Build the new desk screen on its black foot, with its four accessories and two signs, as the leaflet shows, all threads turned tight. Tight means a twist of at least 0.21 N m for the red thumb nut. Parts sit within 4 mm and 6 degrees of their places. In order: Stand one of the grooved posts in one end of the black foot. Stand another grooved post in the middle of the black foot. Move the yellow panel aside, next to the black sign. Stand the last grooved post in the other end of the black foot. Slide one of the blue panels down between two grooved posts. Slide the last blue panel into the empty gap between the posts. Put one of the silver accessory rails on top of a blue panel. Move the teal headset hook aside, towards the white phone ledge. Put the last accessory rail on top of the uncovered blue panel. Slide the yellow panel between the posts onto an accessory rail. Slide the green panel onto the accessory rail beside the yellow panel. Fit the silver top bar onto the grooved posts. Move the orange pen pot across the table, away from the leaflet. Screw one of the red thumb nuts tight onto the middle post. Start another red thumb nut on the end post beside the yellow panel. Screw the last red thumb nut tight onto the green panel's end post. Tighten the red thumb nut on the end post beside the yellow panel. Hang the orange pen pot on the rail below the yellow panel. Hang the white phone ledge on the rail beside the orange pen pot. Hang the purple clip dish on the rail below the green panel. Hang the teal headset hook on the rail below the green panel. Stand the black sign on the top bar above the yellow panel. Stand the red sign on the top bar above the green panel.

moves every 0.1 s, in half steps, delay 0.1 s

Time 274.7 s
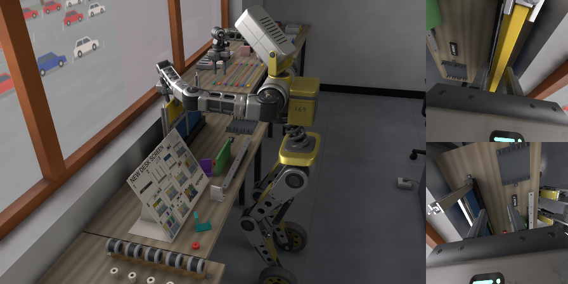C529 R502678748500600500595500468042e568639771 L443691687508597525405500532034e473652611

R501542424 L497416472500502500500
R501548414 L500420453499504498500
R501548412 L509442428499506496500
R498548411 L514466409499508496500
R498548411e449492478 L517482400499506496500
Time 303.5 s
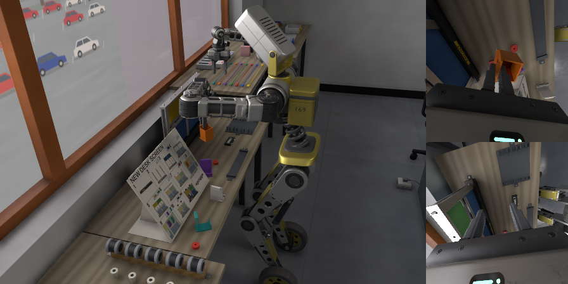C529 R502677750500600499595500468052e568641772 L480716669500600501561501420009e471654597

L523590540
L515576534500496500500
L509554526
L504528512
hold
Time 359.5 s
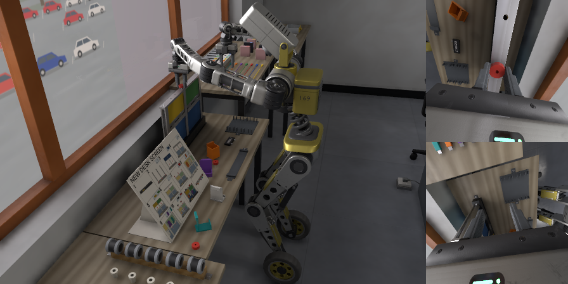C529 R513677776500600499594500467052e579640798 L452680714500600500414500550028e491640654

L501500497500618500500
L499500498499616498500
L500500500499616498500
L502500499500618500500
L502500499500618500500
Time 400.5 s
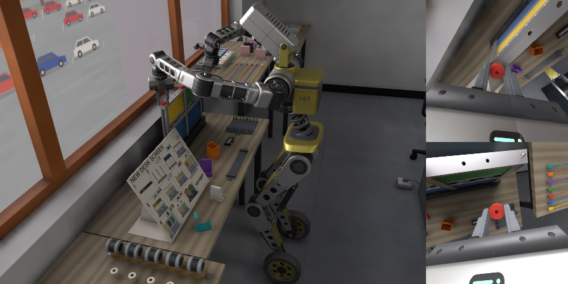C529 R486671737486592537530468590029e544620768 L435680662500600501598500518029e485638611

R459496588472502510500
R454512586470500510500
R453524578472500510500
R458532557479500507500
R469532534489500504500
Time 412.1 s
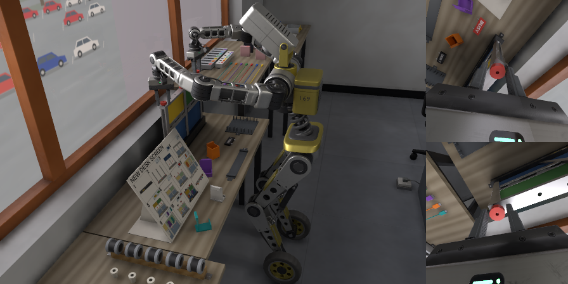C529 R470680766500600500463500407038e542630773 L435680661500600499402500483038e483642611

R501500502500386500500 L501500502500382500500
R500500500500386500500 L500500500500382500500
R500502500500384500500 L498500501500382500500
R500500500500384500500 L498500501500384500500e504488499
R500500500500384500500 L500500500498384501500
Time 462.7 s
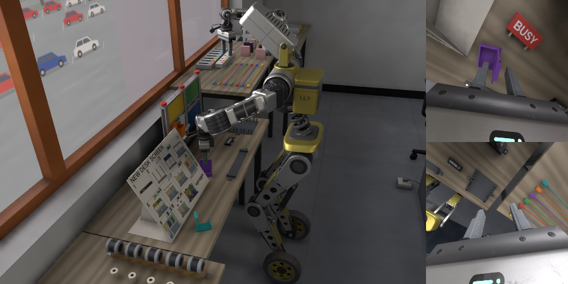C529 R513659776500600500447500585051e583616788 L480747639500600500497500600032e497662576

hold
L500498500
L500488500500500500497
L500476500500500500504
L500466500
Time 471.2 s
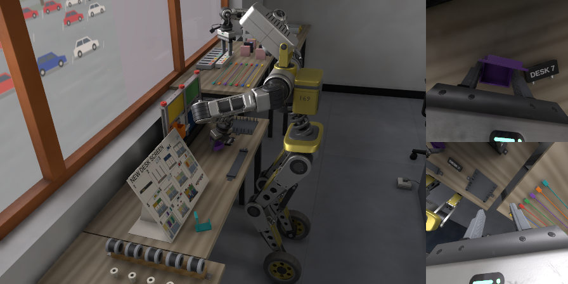C529 R513659776500600500447500585051e583616787 L493754690475592531577500564057e482670615

L500468500
L500482500
L500494500
hold
hold
L489488517504496499500
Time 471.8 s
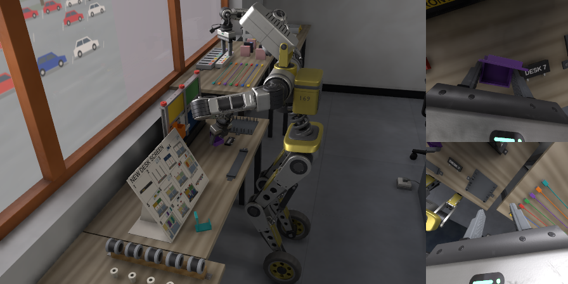C529 R513659776500600500447500585051e583616787 L493749690475592531577500564057e482665614

L476474534506490498500
L463462547505478496500
L455454554506468498500
L451450559504464499500
L451452559500464500500
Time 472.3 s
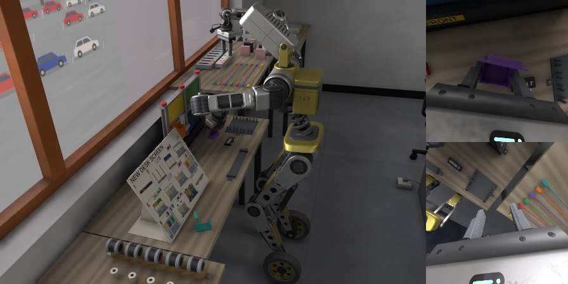C529 R513659776500600500447500585051e583616787 L486741699471591531566496575057e481663620

L451456559498466501500
L453458561496468501500
L455460564494470502500
L457464564494474502500
L466472554496484501500
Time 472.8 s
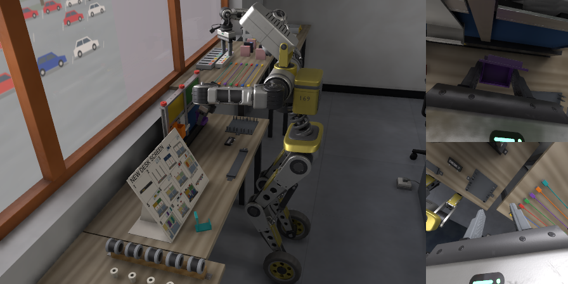C529 R513659776500600500447500585051e583616787 L473729716463591518539498592057e483658638

L478480539
L488490521501498502500
hold
hold
hold
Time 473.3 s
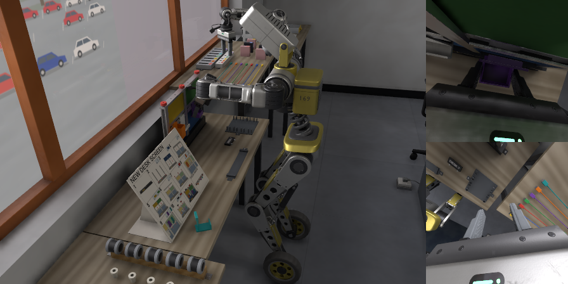C529 R513659776500600500447500585051e583616787 L467724725462591513532500595057e485657648

L488500502499500498500
L479500505499502496500
L481500507
L489500504
L494506502
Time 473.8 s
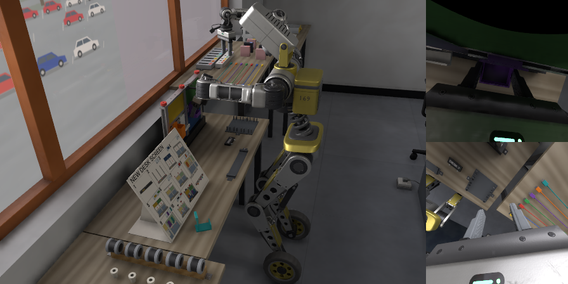C529 R513659776500600500447500585051e583616787 L464724726463592513532500595057e486658649

L498512501
L498516501
L498516501
L499516498
L499516498
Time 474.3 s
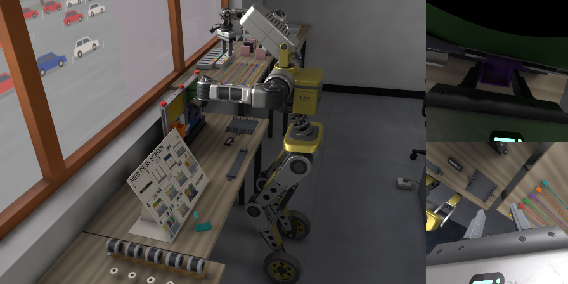C529 R513659776500600500447500585051e583616787 L464727726463592513532500595057e486660649

L500510500
L500504500
hold
hold
L500504500499500498523
hold
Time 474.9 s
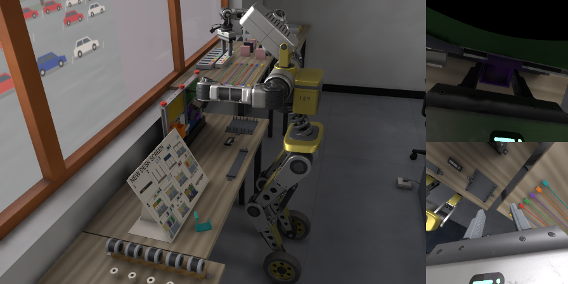C529 R513659776500600500447500585051e583616787 L464729726463592513532500595057e486660649

hold
hold
L506486498
L515462495
L524440483
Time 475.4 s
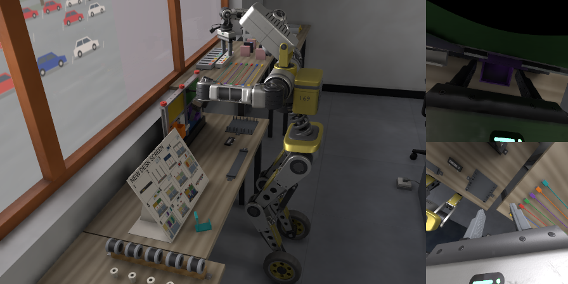C529 R513659777500600500447500585051e583616787 L464727726463592513532500595080e486660649

L532430465503500497500
L535436443510500492486
L534456421517502488500
L529476407522502484500e486488367
L525492402524502483500e498504359
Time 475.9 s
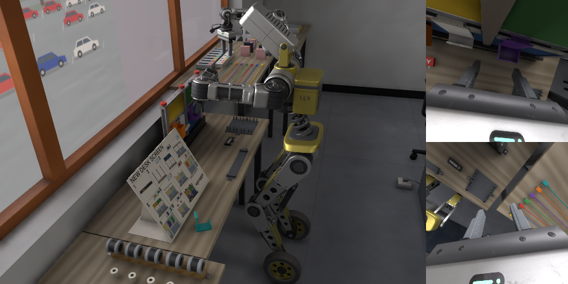C529 R513659777500600500447500585051e583616787 L473712712469593522533489594066e482651632

L523500401524502483500
L522506399522502484500
L520510398518500485500
L518514399514500487500
L514516400512498487500
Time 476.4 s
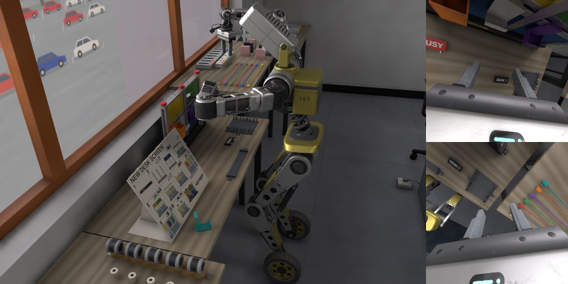C529 R513659776500600500447500585051e583616787 L479712684482589541531465589066e487655593

L514518400512492487500
L511518399511488488500
L511520397506486487500
L509522397502484489500
L508522396501484491500
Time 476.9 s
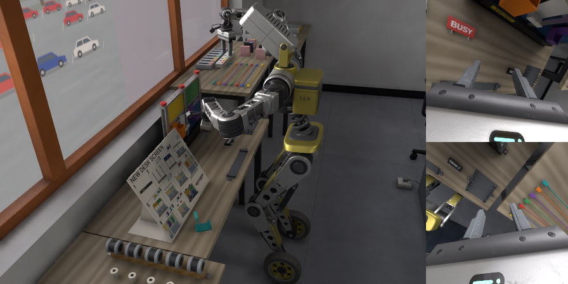C529 R513659776500600500447500585051e583616787 L482717656488587548518454587066e509660564

L506524396500484494500
L506524394496484495500
L504524395491482499500
Re500498500 L503526393486480503500e585498477
L501526392481480507500
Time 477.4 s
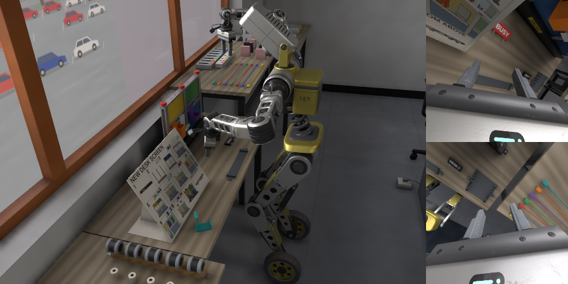C529 R513659776500600500447500585051e583616787 L484724627484589543502457590066e536659550

L498526391478478510500
L500528390477476512500
L498526391476476515500e570492495
L495524389476478517500e562496502
L494522390475482519500e556490502
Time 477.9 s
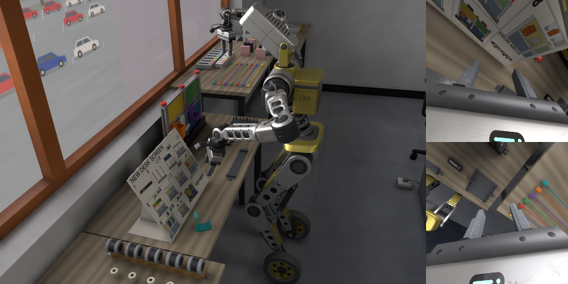C529 R513658776500600500447500585051e583616787 L484731597466592519486475596066e556657548

L495522389473486520500e553496505
L495522389473490520500
L495522389476494517500
L492518393482496515500e523496505
L492520393487498511500e516500503
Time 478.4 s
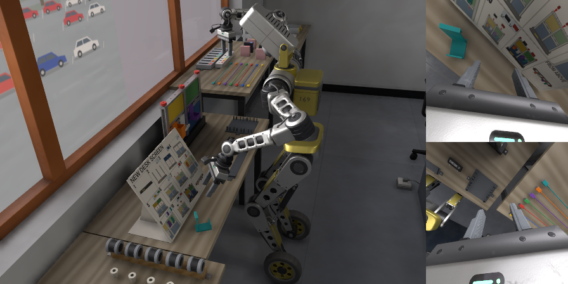C529 R513658776500600500447500585051e583617787 L482737567450586494478494597066e569655549

L493520394490498508500
L495516406493498505500
L494510428494500502500
L495504455
L498502482
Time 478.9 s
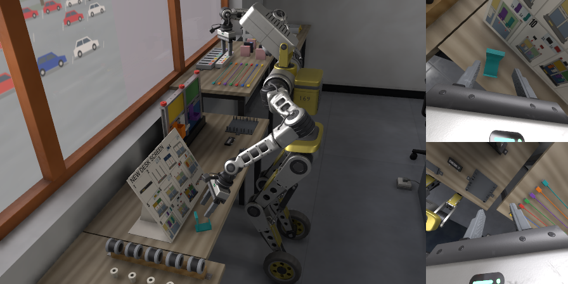C529 R513659776500600500447500585051e583616787 L481741543446583488478500598066e568652549

L499500496
hold
hold
L501516502
L499532503
L494538500e486532496
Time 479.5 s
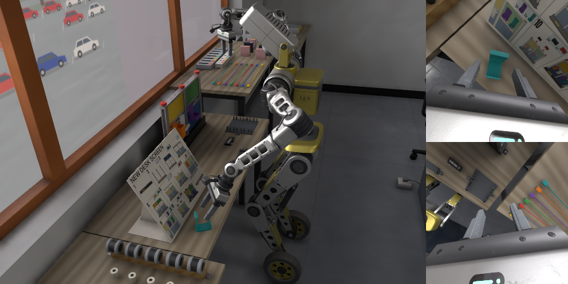C529 R513659777500600500447500585051e583616787 L481744541446583487478500598066e567652549

L489540498e483532495
L486538496
L484536497
L484536497
L482532496
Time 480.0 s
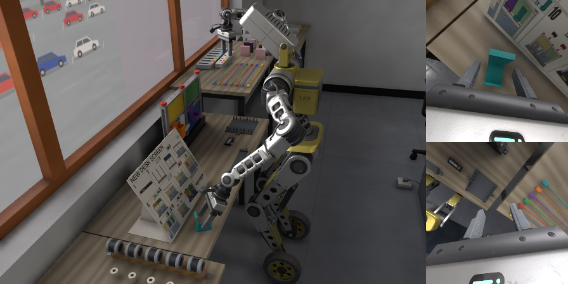C529 R513659776500600500447500585051e583616787 L477754541446583487478500598066e561660548

L486526496
L491518499
L496508499
hold
hold
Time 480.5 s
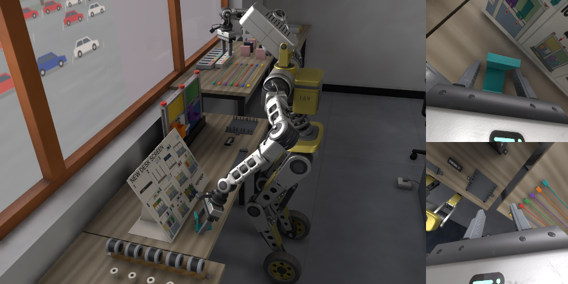C529 R513659776500600500447500585051e583616787 L474759540446583487478500598066e556663548

L502500499500500500468
hold
hold
hold
L500498500
L500490500
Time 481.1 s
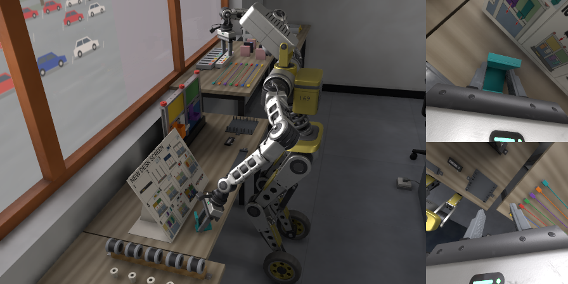C529 R513659776500600500447500585051e583616787 L474759540446583487478500598039e556663548

L498478501
L501466502
L501460502
L500462500
L499468498
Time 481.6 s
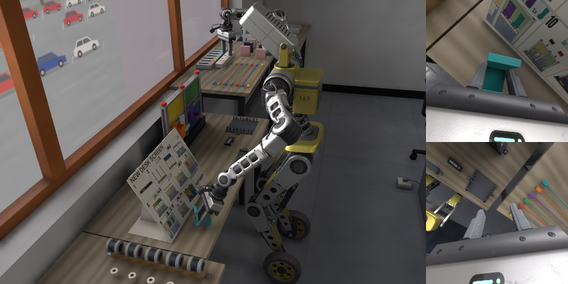C529 R513659776500600500447500585051e583616787 L474752540446583487478500598039e558659548

L500482500
L500494500
hold
hold
L494482519e511504501
L488460538e520502502
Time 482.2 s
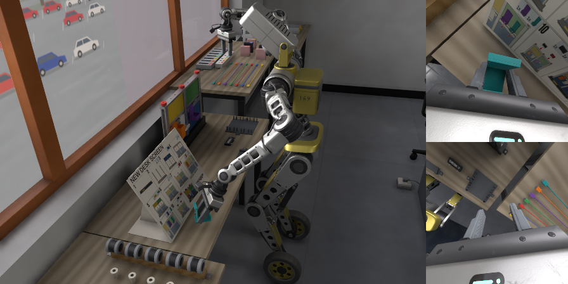C529 R513659776500600500447500585051e583616787 L474748540446583487478500598039e559656548

L484442558500502500500e518498502
L483434572e511498502
L483432580497502499500e503500501
L485436586497504499500e494502500
L486440587499506498500e487504498
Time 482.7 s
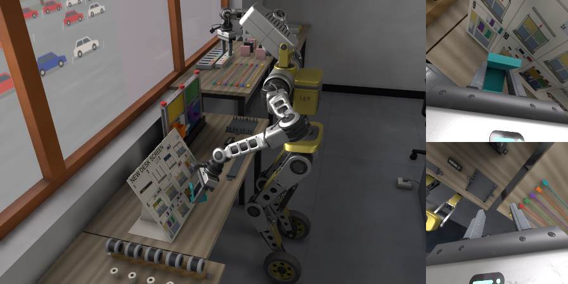C529 R513659776500600500447500585051e583616787 L470733557446583487479501598039e563656548

L489444591499506498500
L492448594499506498500
L493452596501506497500
L495456597502506499500
L498460598502506499500e436512503
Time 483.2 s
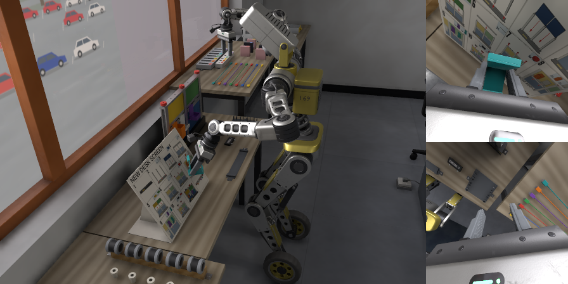C529 R513659776500600500447500585051e583616787 L468718582447584490484502599039e555657548

L499462602501506497500e424514507
L502466603501506497500
L502472603501506497500
L504474604501506497500
L505476606502506499500
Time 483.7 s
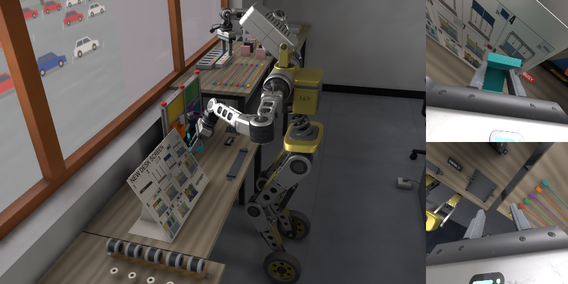C529 R513659776500600500447500585051e583616787 L468708610448585493490501599039e533658551

L508482607502506499500
L510486607501506497500
L510486607501508497500
L510490607502508499500e411490590
L510494609502508499500e419484596
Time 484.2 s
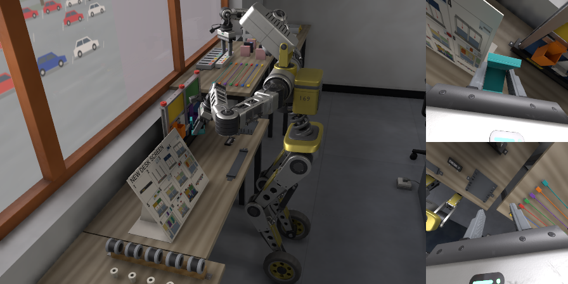C529 R513659776500600500447500585051e583616787 L470703639449586497495501600039e504658568

L510496609502508499500e429490601
L512498608502508499500
L514502607502508499500
L512506608501508502500
L512508608501508502500
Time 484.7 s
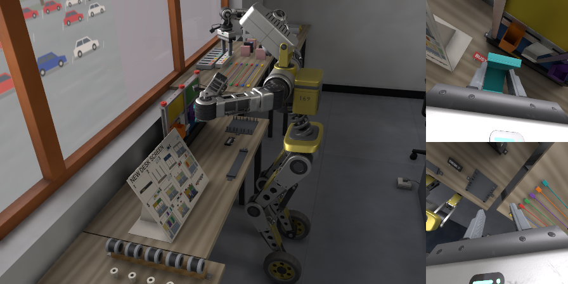C529 R513659776500600500447500585051e583616787 L473702668449586501502500600039e485656597

L514510607503508501500
L511512606503510501500
L511516606501510502500
L511518606501510502500
L510520607501512502500
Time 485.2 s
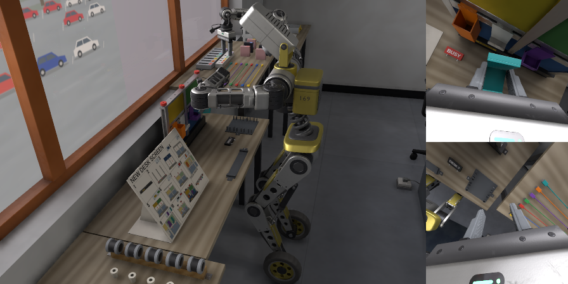C529 R513659776500600500447500585051e583616787 L476705698448585506510499600039e481657627

L507524606501512502500
L504528604501512504500
L502532603501514504500
L497536601501514504500
L487544598501516504500
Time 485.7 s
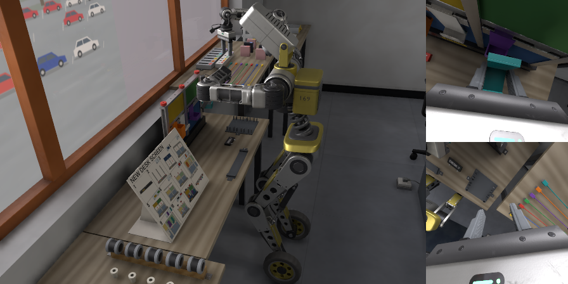C529 R513659776500600500447500585051e583616787 L478712727447584511520500598039e487661652

L481546591501516504500
L475540568501512502500
L473532543501508502500
L481520519
hold
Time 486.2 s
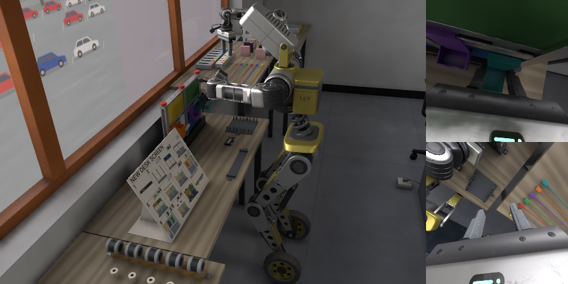C529 R513659777500600500447500585051e583616787 L473723748447583517531501595039e497666668

hold
hold
L488498502502502499500
L479496505
L479498505
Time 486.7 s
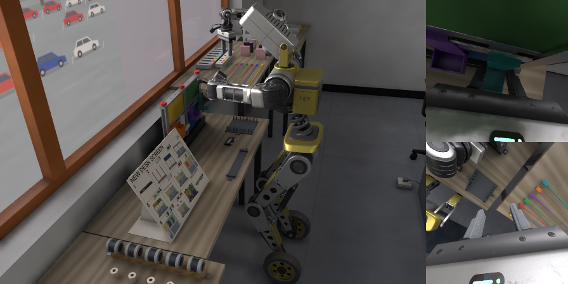C529 R513659776500600500447500585051e583616787 L472724749447583518532500595039e497667668

L487500505
L494506502
L498512501
L500516500
L500516500
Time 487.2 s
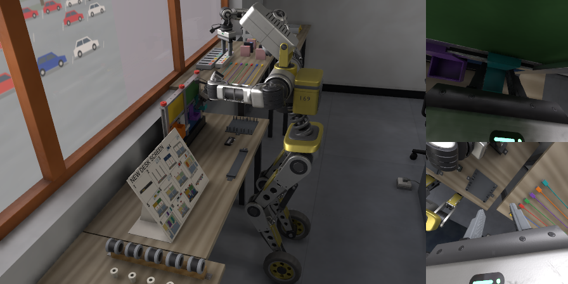C529 R513659776500600500447500585051e583616787 L469725749447583518532500595039e497667668

L500516500
L499514498
L499508498
L500504500
hold
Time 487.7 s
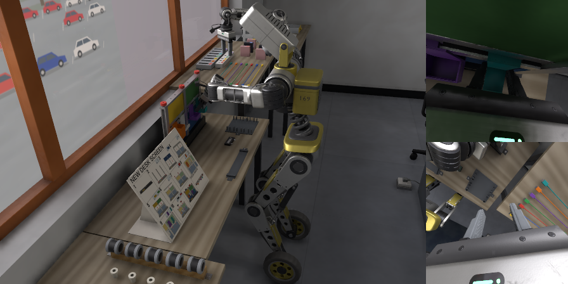C529 R513659776500600500447500585051e583616787 L469728749447583518532500595039e498669668

hold
L500502500500500500523
hold
hold
hold
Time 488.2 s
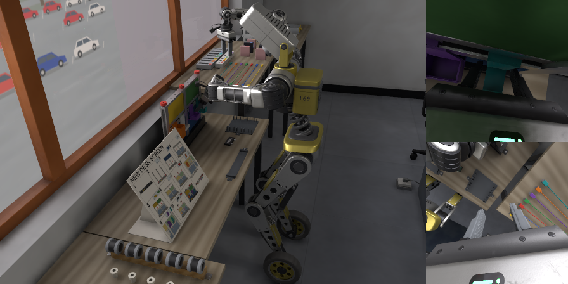C529 R513659776500600500447500585051e583616787 L469728749446582518532500595062e498669668

R499510492500496500540 L508486497
R498532477499488498540 L519462493
R500554462499474498540 L529436486
R499570449497454497517 L535418473497502499500e478464474
R499580443497442497500 L527418450496502499500e470460464
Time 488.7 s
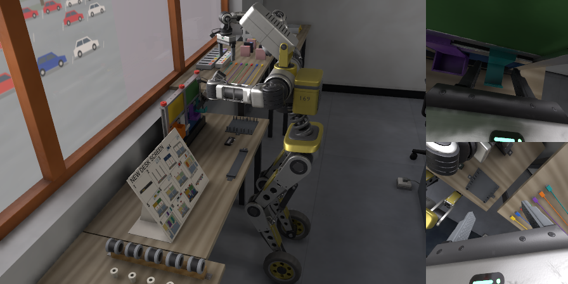C529 R513665772501600500439501579096e582618788 L473721748447583519532500595062e496665666

R496584440497440497500 L510430427494500502500e463456441
R496584440497440497500 L496442408492500501500e461464431
R498580439495440498500 L486448399492500501500
R500582439494438496500 L485456395492500501500
R499582441494438496500 L483460396494500500500
